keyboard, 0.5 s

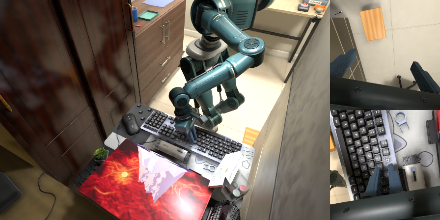R 112 685 494, 31 94 -15, -47 1 -88, 14. L 818 564 992, 0 100 0, 74 0 67, 110. Base. Camera 753, 0 72 69, 100 0 0

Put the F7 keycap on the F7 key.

R> d18 f10 s16 x2
